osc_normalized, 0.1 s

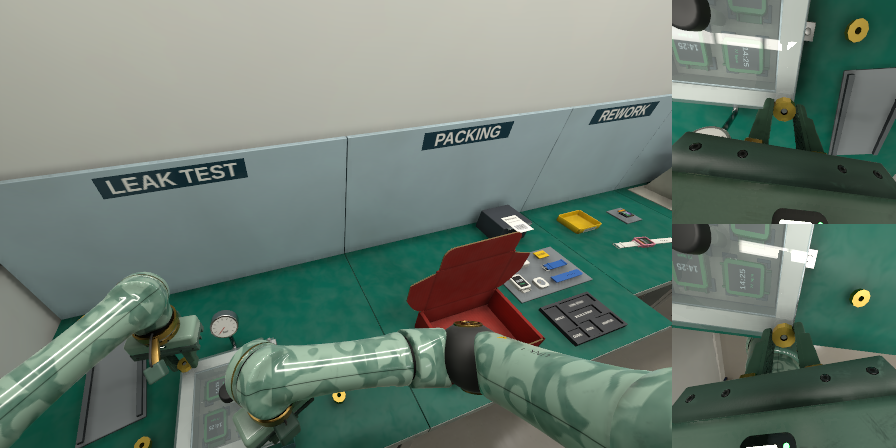R 301 10 93, 1 0 -100, 36 -93 0, 26. L 473 179 96, 0 0 -100, 13 99 0, 26. Base. Camera 119 -27 678, 74 -25 -63, -32 -95 0

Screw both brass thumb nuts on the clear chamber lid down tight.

[-0.001, 0.001, -0.002, 0.005, 0.005, -0.319, 0.72, 0.002, 0.004, 0.000, 0.000, 0.000, -0.309, 0.73, 0.000, 0.000, 0.000]
